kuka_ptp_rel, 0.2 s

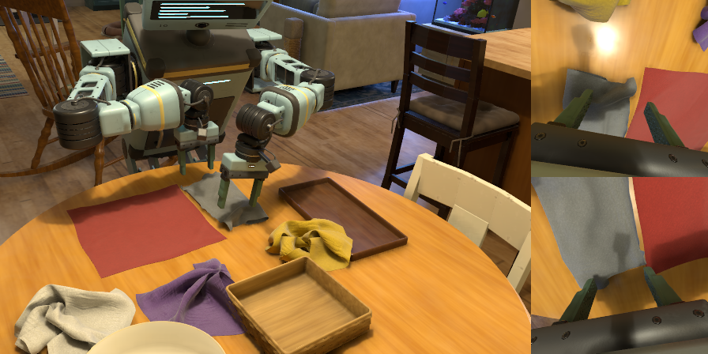R joints 123 31 -87 135 91 -93 104, 341 -93 60, 1 0 -100, 0 -100 0, 72. L joints 126 2 -90 70 96 -79 68, 561 -82 63, 1 -21 -98, 0 -98 21, 78. Torso joints 293. Base. Camera 1531 -611 717, -75 47 -47, 51 86 5

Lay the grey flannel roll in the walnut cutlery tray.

R: PTP_REL {A1 0.32, A2 -5.37, A3 0.43, A4 -2.51, A5 0.49, A6 -0.38, A7 2.88}
R: GRIP(79.9)
L: PTP_REL {A1 1.47, A2 -0.63, A3 -1.13, A4 -2.00, A5 0.14, A6 -4.84, A7 -1.20}
L: GRIP(85.5)
